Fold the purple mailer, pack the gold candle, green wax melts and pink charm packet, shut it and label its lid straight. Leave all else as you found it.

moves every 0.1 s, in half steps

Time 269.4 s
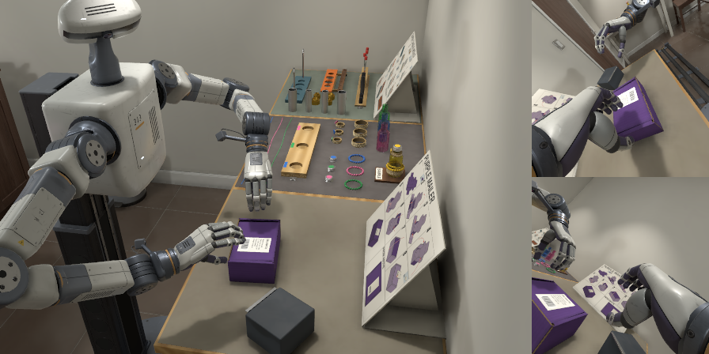C531 R468687481574556537550417525060t515509625i521584626m504584625r487584622l472587610e377637404 L482699548501598482499518598061t515491624i521416625m504416625r488416622l473413609e462662658

R499498480 L522488596493488500500
L522488596493488500500
L524486598492486502500
L521488588493488500500
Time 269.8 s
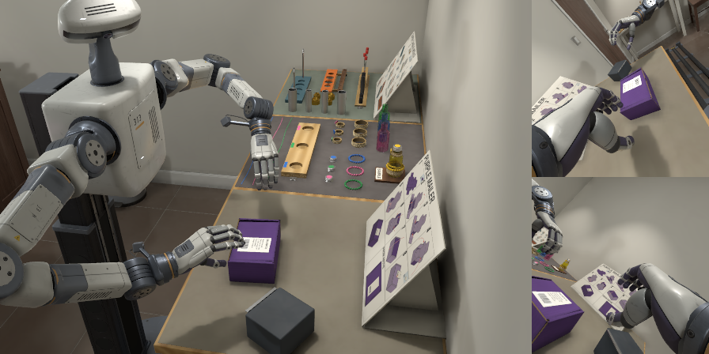C531 R468687479574556537550417525060t515509625i521584626m504584625r487585622l472587610e376635404 L487696566502597477491523597061t515491624i521416625m504416625r488416622l473413609e447645674

L514492555496492499500
hold
hold
L501502498
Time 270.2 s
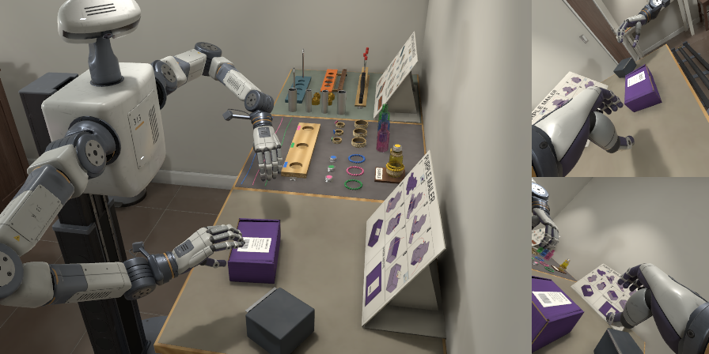C531 R468687479574556537550417525060t515509625i521584626m504584625r487585622l472587610e376635404 L489694575504597475486526596061t515491624i521416625m504416625r488416622l473413609e442639677

hold
hold
R499500502 L497500501
R498500503 L497502501
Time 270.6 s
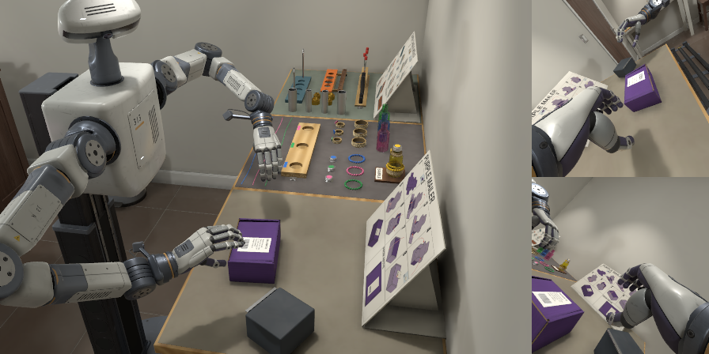C531 R468687479574556537550417525060t515509625i521584626m504584625r487585622l472587610e376635404 L489694575504597475487525596061t515491624i521416625m504416625r488416622l473413609e442639677

hold
hold
hold
hold
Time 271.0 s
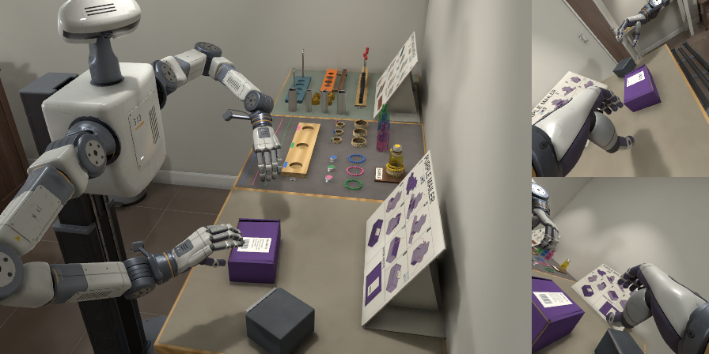C531 R468687479574556537550417525060t515509625i521584626m504584625r487585622l472587610e376635404 L489695575503597475486525596061t515491624i521416625m504416625r488416622l473413609e442639677

hold
hold
hold
hold
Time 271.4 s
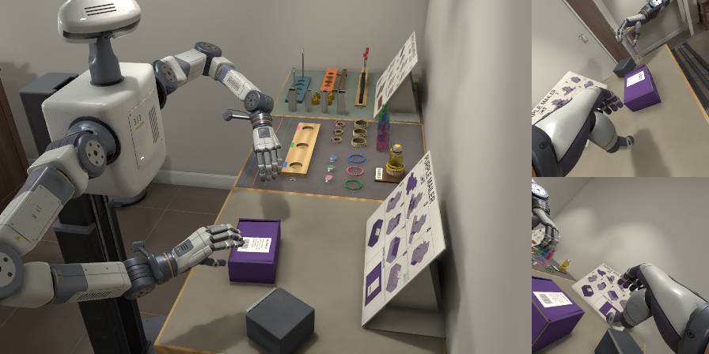C531 R468687479574556537550417525060t515509625i521584626m504584625r487585622l472587610e376635404 L489695575503597475487525596061t515491624i521416625m504416625r488416622l473413609e442639677

done
